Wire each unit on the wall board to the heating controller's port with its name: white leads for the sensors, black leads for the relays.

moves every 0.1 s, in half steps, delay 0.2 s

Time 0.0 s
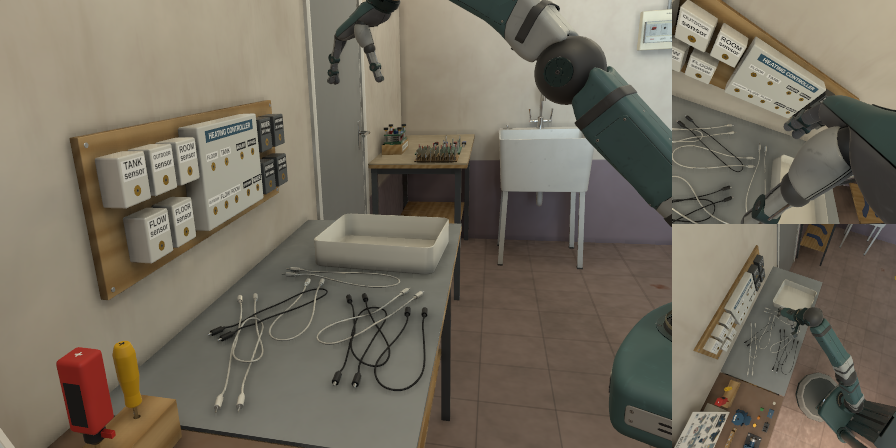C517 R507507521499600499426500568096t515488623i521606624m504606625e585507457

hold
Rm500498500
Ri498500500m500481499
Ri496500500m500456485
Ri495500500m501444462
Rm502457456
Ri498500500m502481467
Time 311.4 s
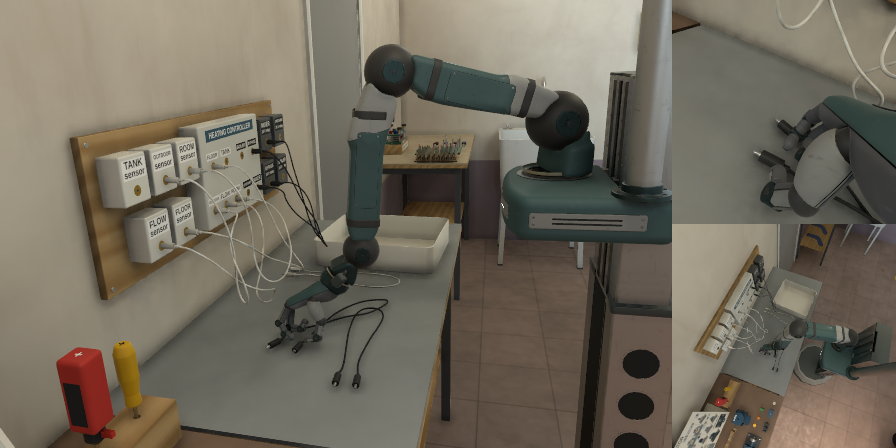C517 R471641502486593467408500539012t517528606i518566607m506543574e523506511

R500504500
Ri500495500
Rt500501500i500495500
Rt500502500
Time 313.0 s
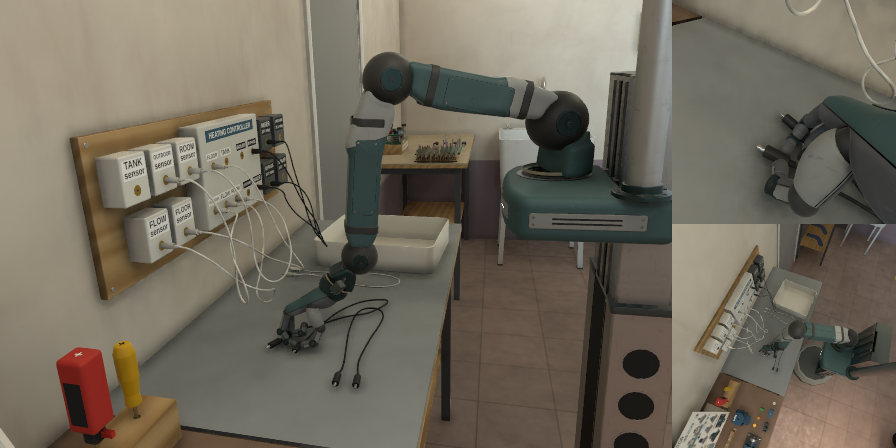C517 R471643502486593467408500539001t518534606i519557608m506544567e523508511

R500468500
R501446504500502500500m500501498
R506430527493512498500
R510424553487526495500
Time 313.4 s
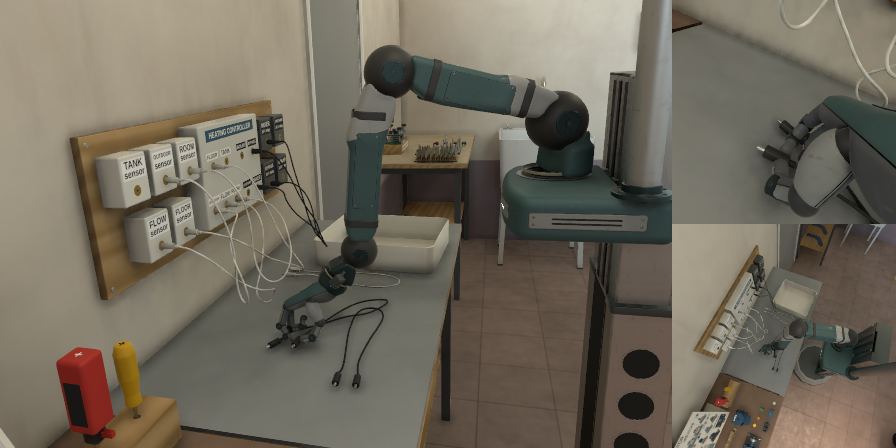C517 R471638502486593467408500539001t518534606i518557608m506544565e524505511

R512426578483536494500
R515432597480544493500
R518436603479550495500
R518436606478550496500
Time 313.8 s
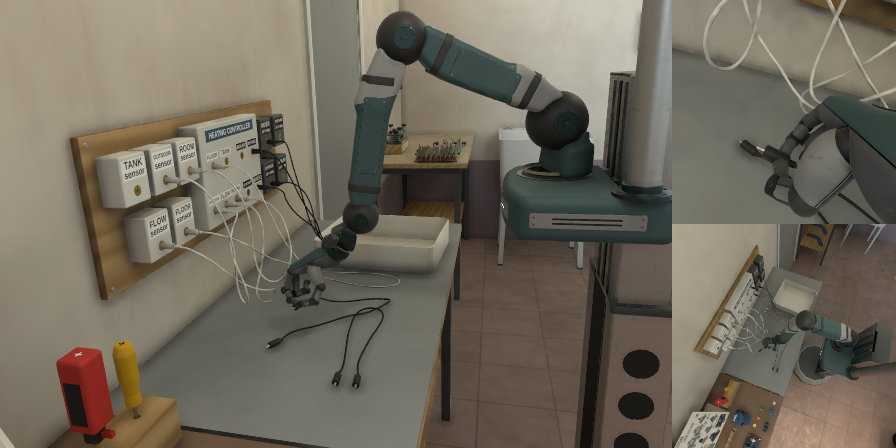C517 R473622514481590462419508558002t518534606i518557608m506545563e530490518

R518436606479550498500
R519436607479550498500
R519436607479550498500
R519436607479550498500
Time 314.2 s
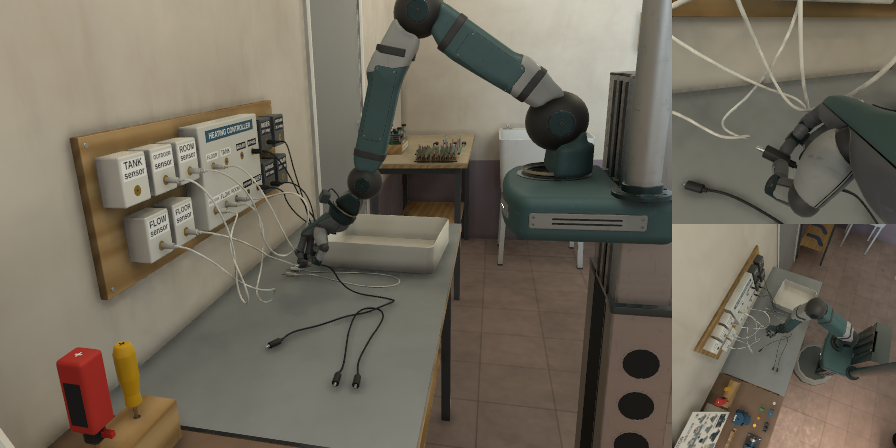C517 R476606539466583456449523583002t518534606i518557608m506545563e543475531

R520436606480550499500
R518436606480550499500
R511436607479550500500
R497440603480548502500
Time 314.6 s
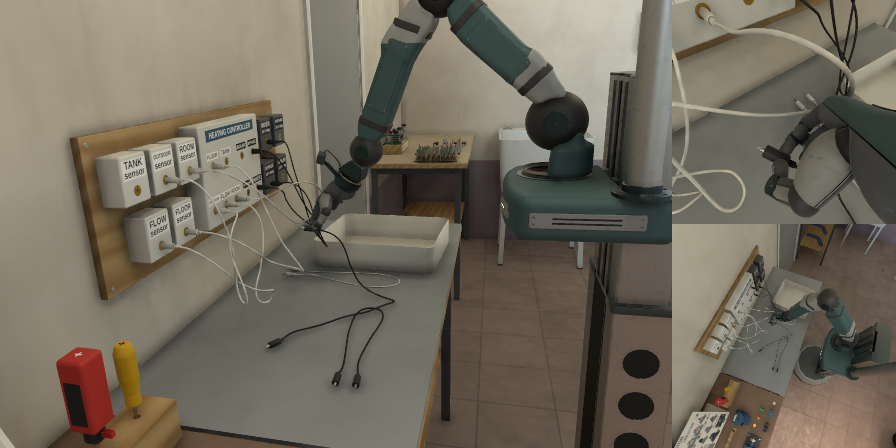C517 R479594558452577459479535591002t518534606i518557608m506545563e552469536

R463454590480542502500
R430470577483534502500
R409488558487522501500
R405500538490512501500
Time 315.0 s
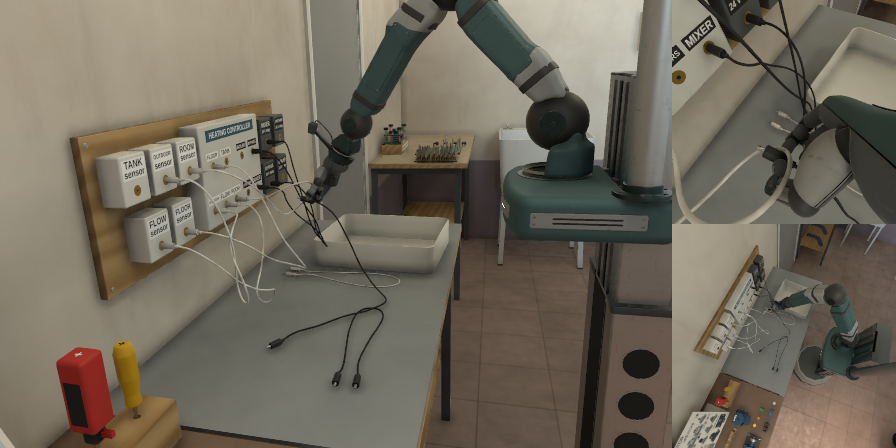C517 R472581580437570466511551586002t518534606i518557608m506545563e556467542

R411504527494506503500
R422504525
R440502520499502501500
R458502514
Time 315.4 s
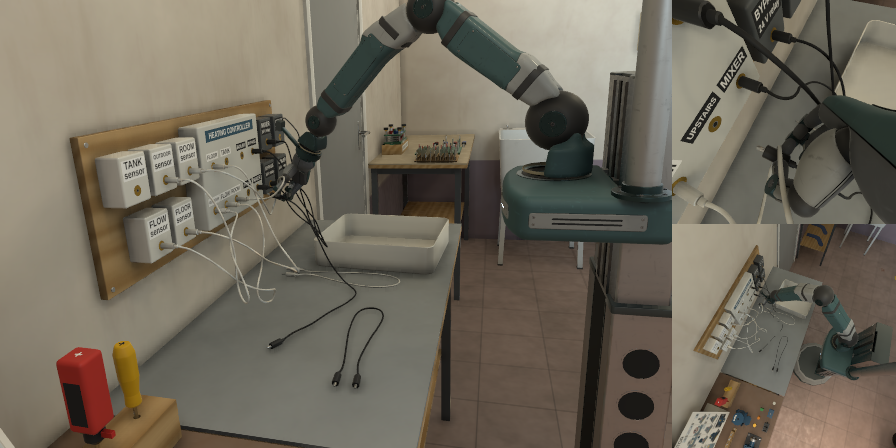C517 R452582587435568467516555582002t517534606i518557608m506545563e546478546

R480500508
hold
hold
hold
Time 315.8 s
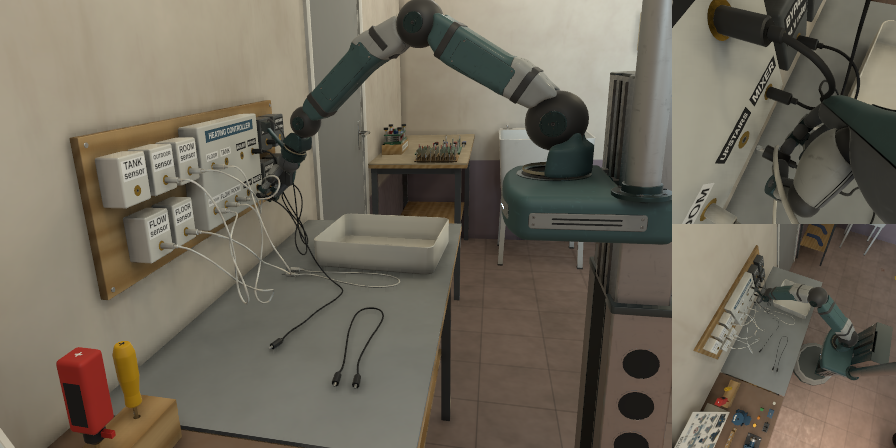C517 R447582589435568467516556582002t517534606i518557608m506545563e543482547

hold
hold
hold
hold
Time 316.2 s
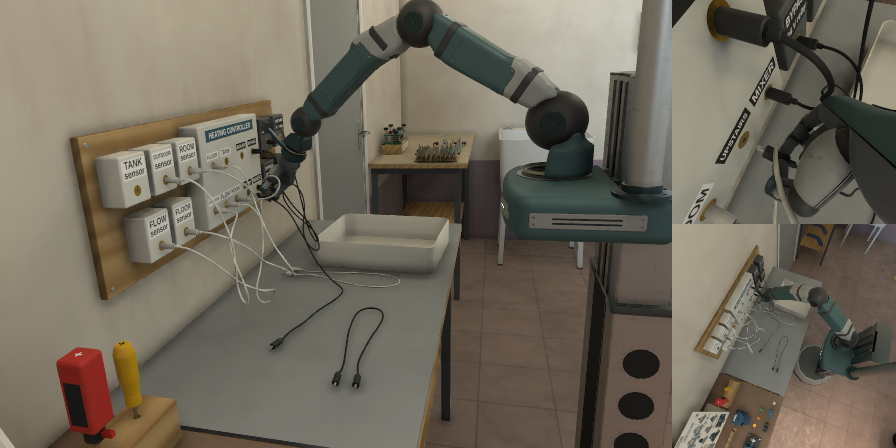C517 R447582589435568467516556582002t517534606i518557608m506545563e543482547

hold
hold
hold
hold
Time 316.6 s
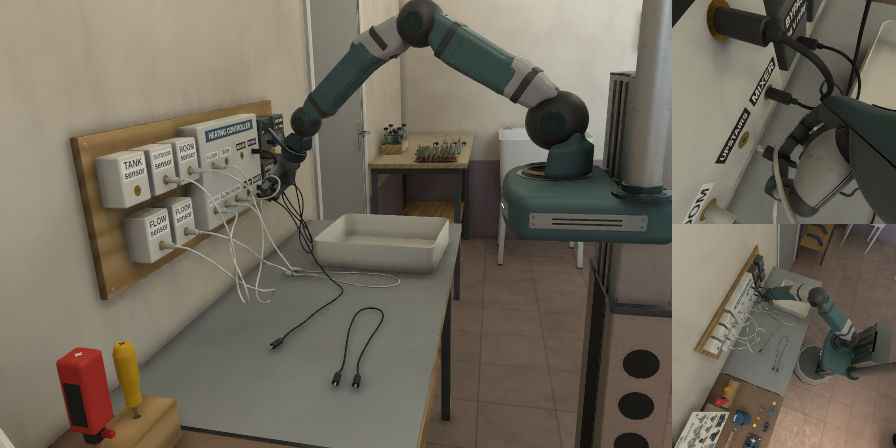C517 R447582589435568467516556582002t517534606i518557608m506545563e544482547

hold
R504500499501498499500
R523498493502490493500
R545494487505482487500
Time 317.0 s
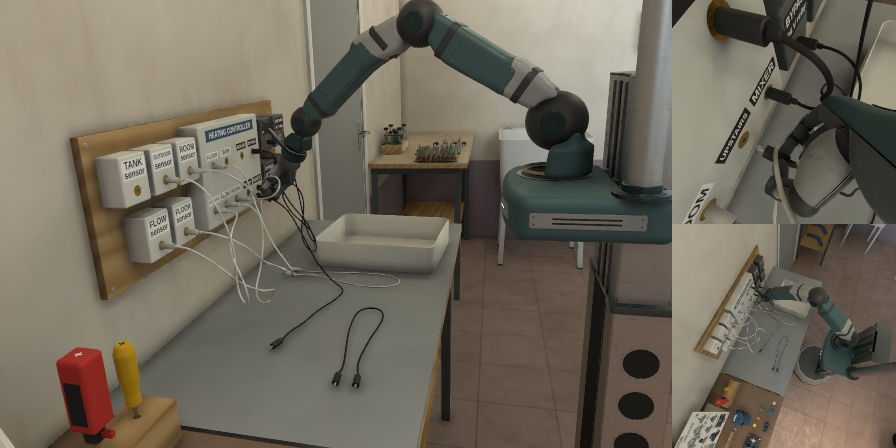C517 R447582589435568466516555582002t517534606i518557608m506545563e544482547

R559492482508474482500
R563494480508466479500
R555494483510456475500
R546496485511448474500
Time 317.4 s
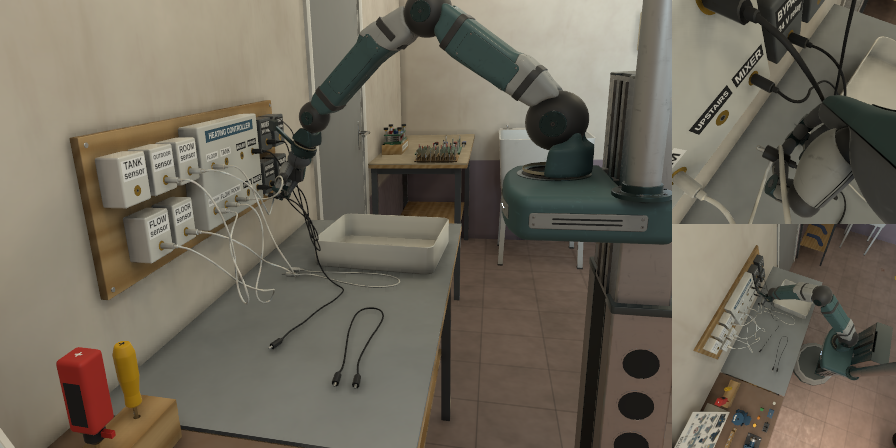C517 R459581585451577459506550587002t517534606i518557608m506545563e549476545

R540496485510444475500
R540496485507444475500
R535496487507448478500
R529496490505454482500
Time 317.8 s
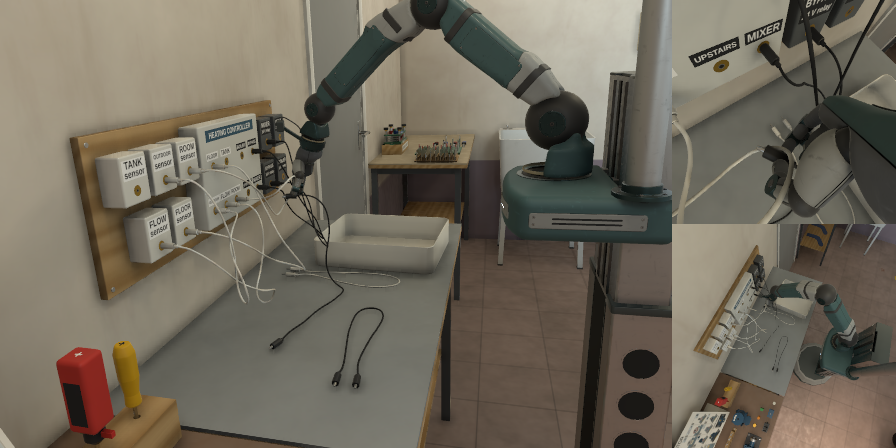C517 R469581581480586453483545588002t517534606i518557608m506545563e551474545

R522498491502464487500
R516500494502476490500
R507500496500488494500
hold
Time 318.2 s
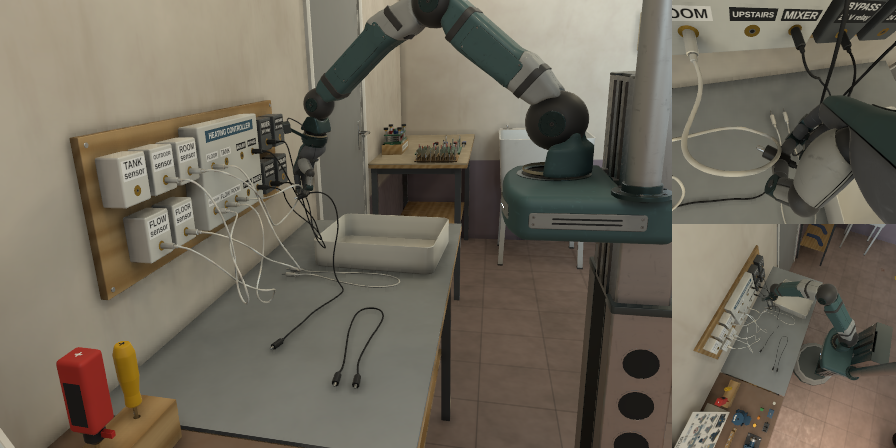C517 R475580579505588453462545581002t518534606i518557608m506545563e551473545

hold
hold
hold
hold
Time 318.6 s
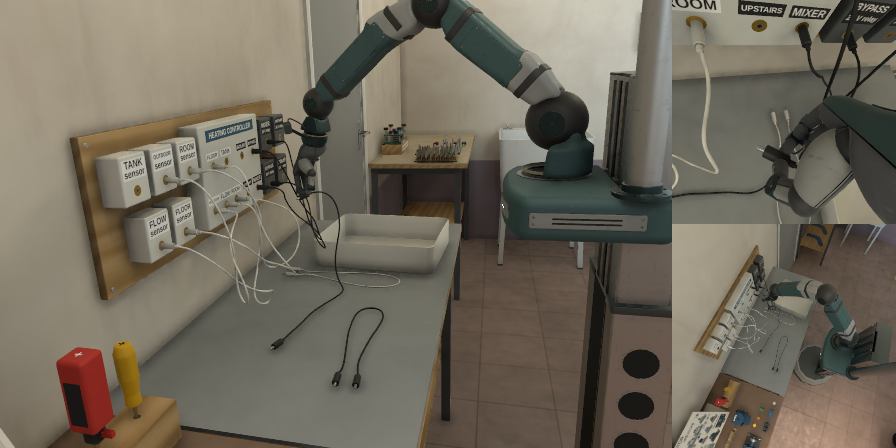C517 R476580579508588453460546579002t518534606i518557608m506545563e551473545

hold
hold
hold
hold
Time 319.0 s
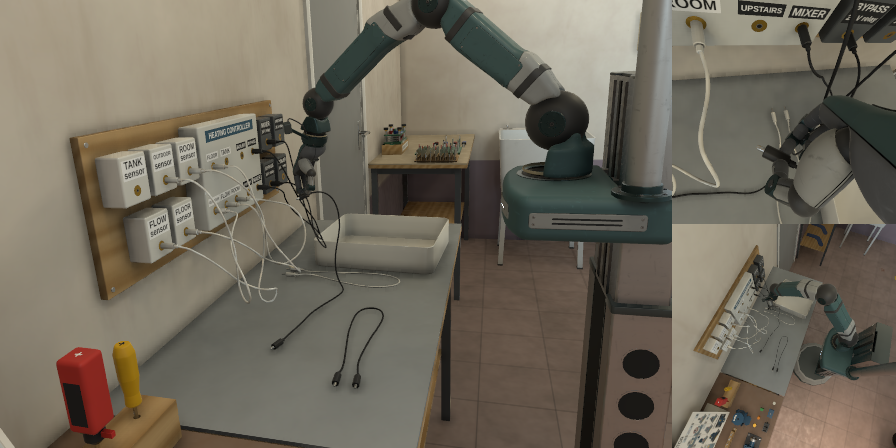C517 R476580579508588453460546579002t518534606i518557608m506545563e551473545

hold
hold
hold
R494500503500510503500
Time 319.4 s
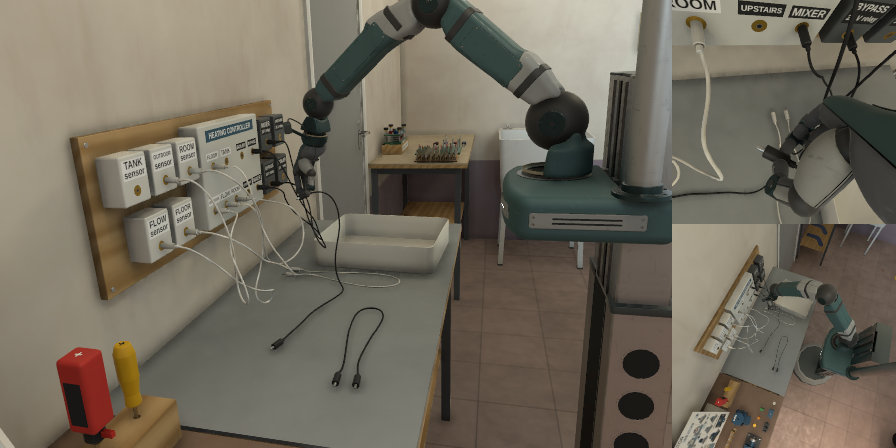C517 R476580579508588453460546579002t518534606i518557608m506545563e551473545

R486500505500522508500
R478502509498534513500
R474502510496542517500
R470502511495548518500
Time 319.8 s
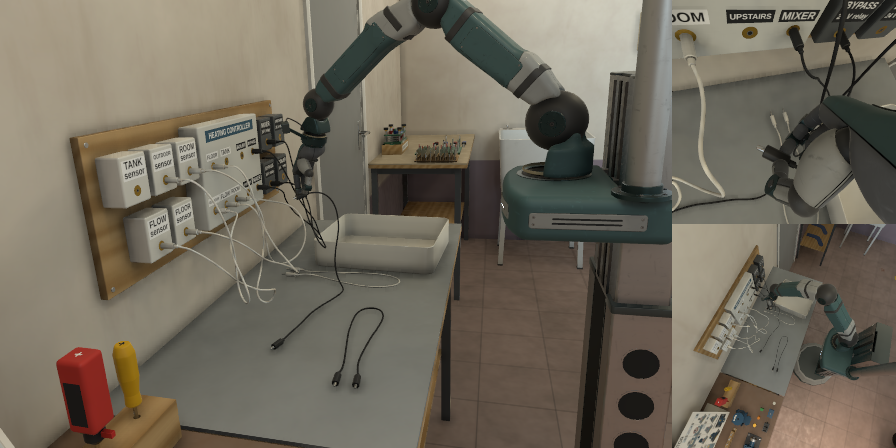C517 R474580580499588452467545583002t518534606i518557608m506545563e551473545

R467502511493550522500
R465504513492550524500
R464504514490548522500
R460504515490542522500
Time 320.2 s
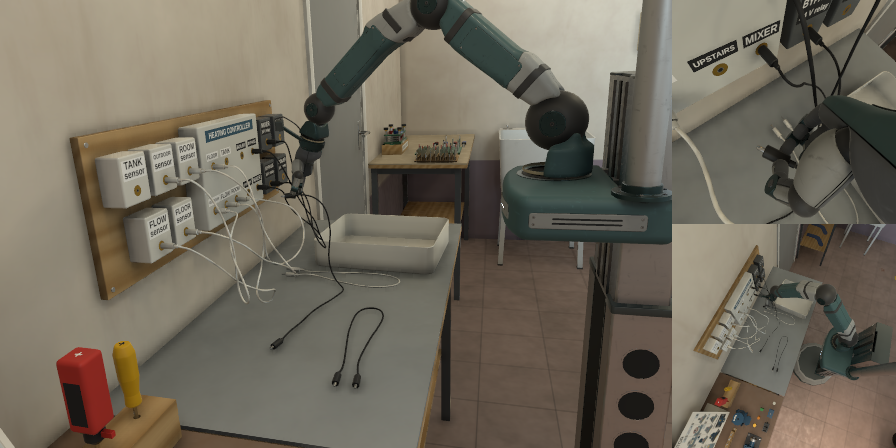C517 R466581582469583454492546589002t518534606i518557608m506545563e551474545

R454504515492536521500
R453504516494528517500
R454506515494522514500
R460504515495516513500
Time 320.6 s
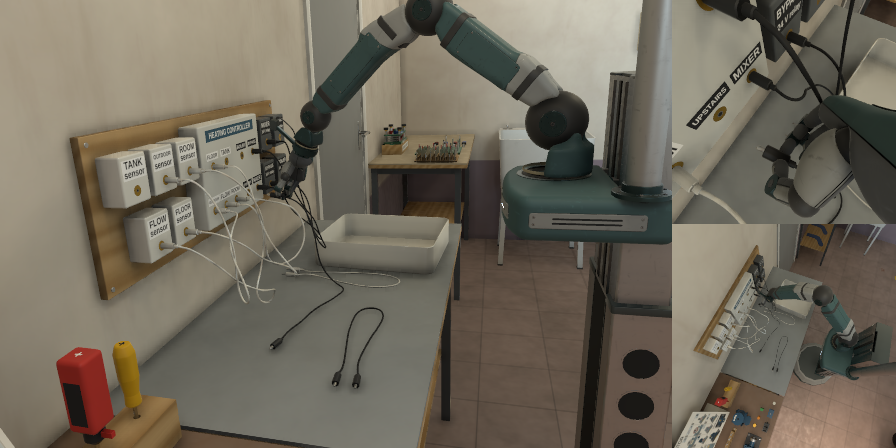C517 R454581586443573463512552584002t518534606i518557608m506545563e547478546

R470502511497512508500
R483500505498508504500
R493500501500502503500
hold
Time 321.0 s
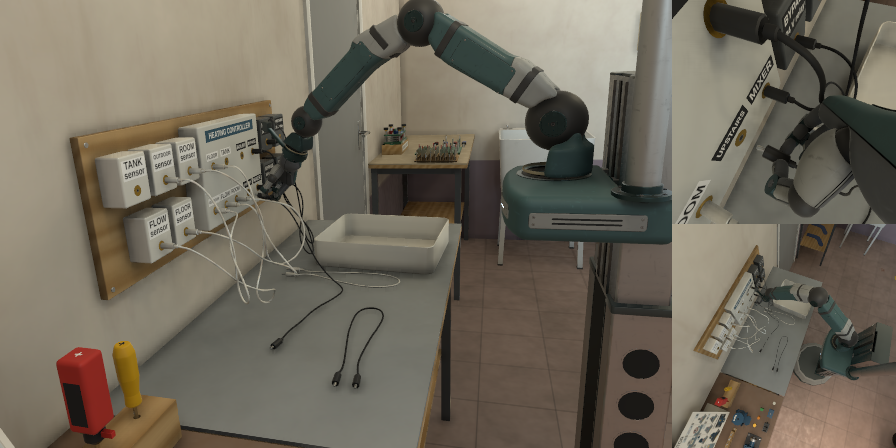C517 R447582588435568466516556581002t517534606i518557608m506545563e544482547

R500500500
hold
hold
R500500500
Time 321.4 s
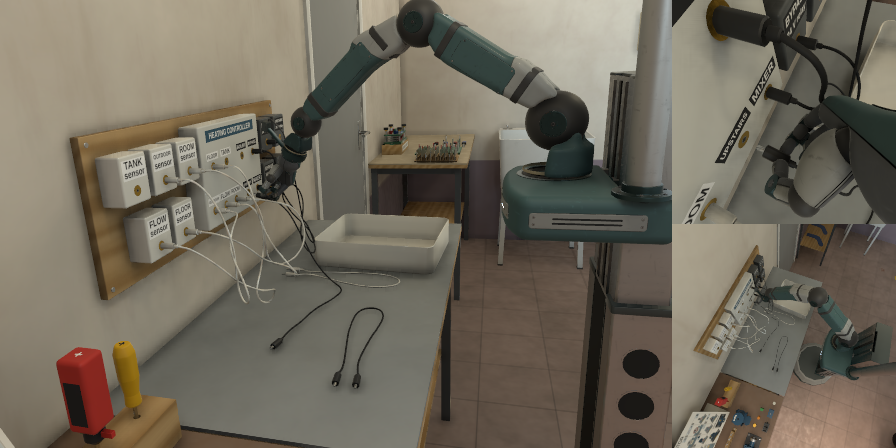C517 R447582589434568467516556582002t517534606i518557608m506545563e544482547

hold
hold
hold
hold
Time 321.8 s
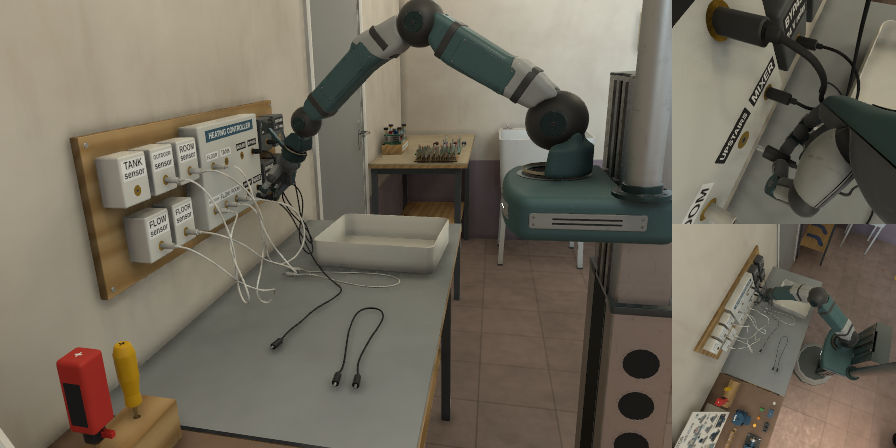C517 R447582589434568467516556582002t517534606i518557608m506545563e544482547

hold
R491498502497502497500
R484496503495504494500
R483496505
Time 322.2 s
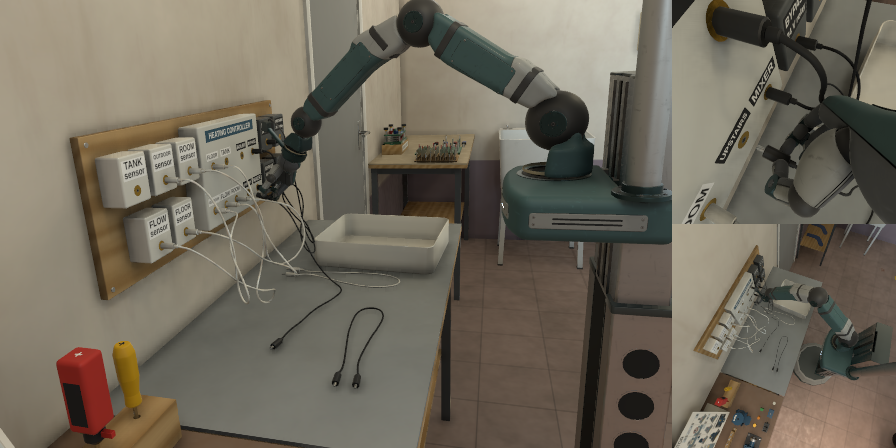C517 R447582589435568467516556581002t517534606i518557608m506545563e544482547

R484496503499500499500
R489498502
R489498502500500500500
R493494501498508507500
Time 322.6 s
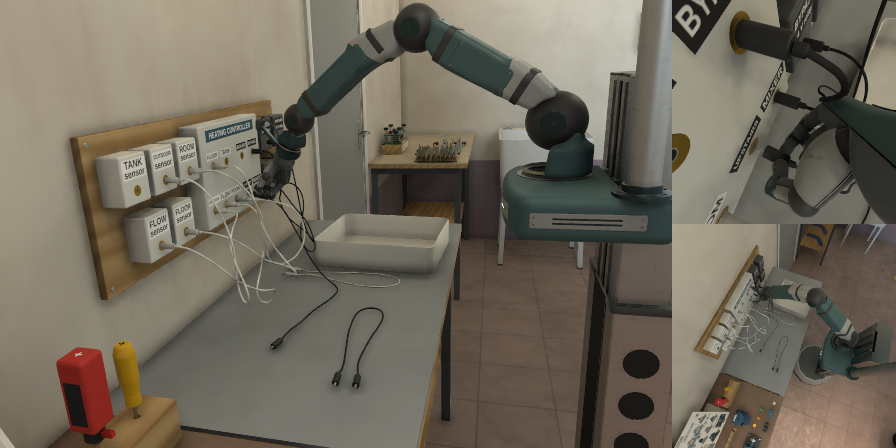C517 R444581590435569466519557580002t517534606i518557608m506545563e542484547

R496490501497516514500
R496492501495520518500
R496494501496520517500
R496494501497506506500
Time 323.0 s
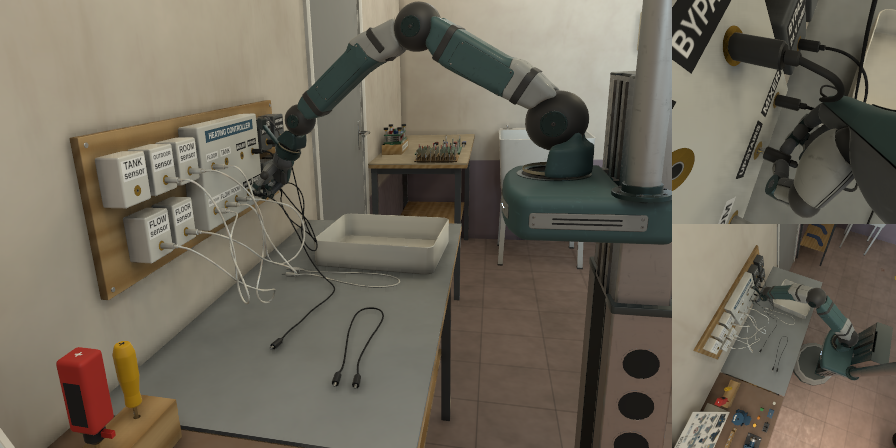C517 R442580590429563471522560577002t517534606i518557608m506545563e542484547

R496496501499494490500
hold
R496498501500496497500
hold
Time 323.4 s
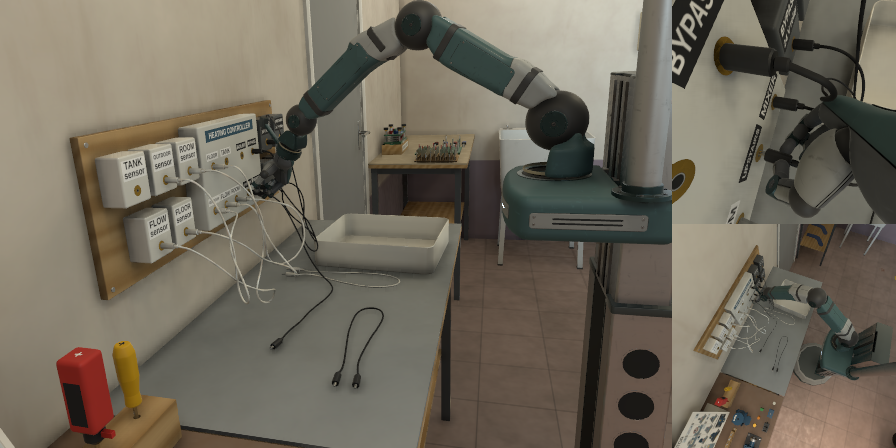C517 R442579590427563472524562575002t517534606i518557608m506545563e542483547

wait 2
Rt503514493i503486492m500500501
R494498500t504522486i505478484
R490498501t505527482i506475480
R486498502
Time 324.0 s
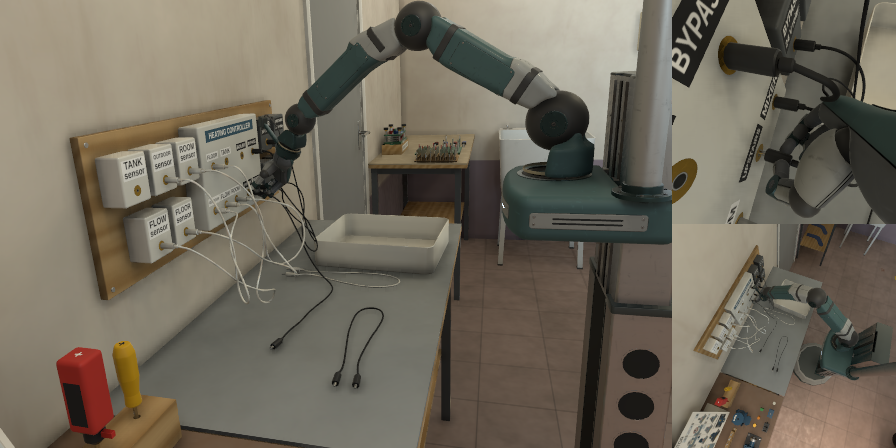C517 R442579590428563472524562575002t517534606i518557608m506545563e542484547

R481496503t505527481m500500499
R480496505i506474479
R477496505
R477498505
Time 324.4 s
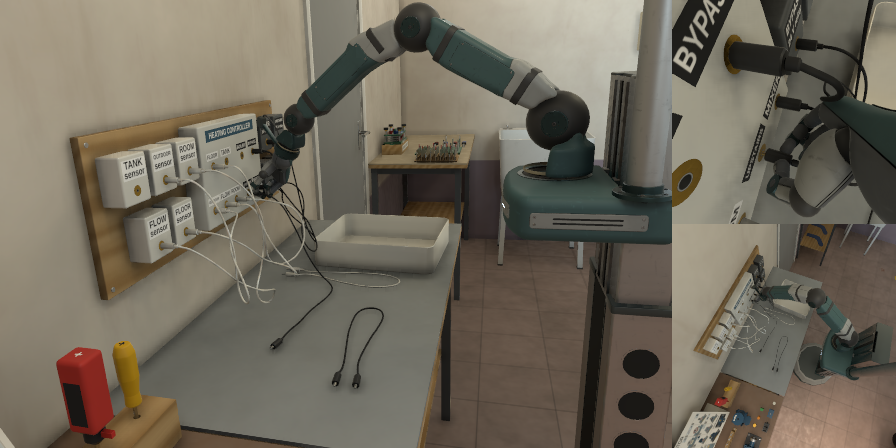C517 R441579590428563471524562575001t516535606i518558609m506545564e542485547

R480496505
R480496505
hold
hold
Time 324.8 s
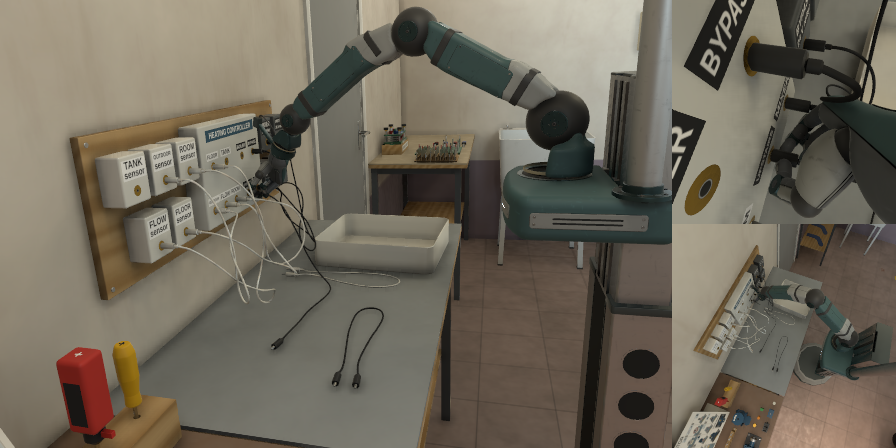C517 R439579591428563471524562575000t515536605i518558609m506544563e540486547

hold
R490496501
R497496500t507525483
R499496499t506518489i505480485m500500502
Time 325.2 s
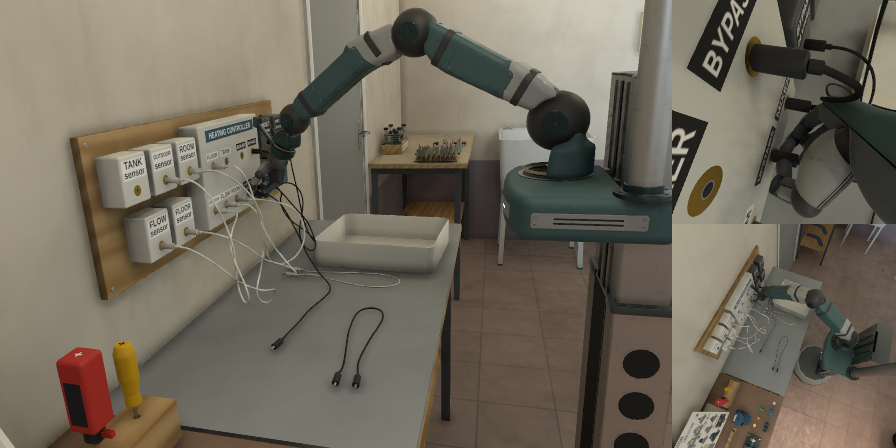C517 R439579591428563471524562575000t514536605i518558609m506544563e540487547

R499494499t504506496i502493494m500499507
R514488498500500500500t502493502i499506499m500498508
R534482499500502500500t502491503i499508499m500499508
R552472501500504500500t501489503i499508499m500500506
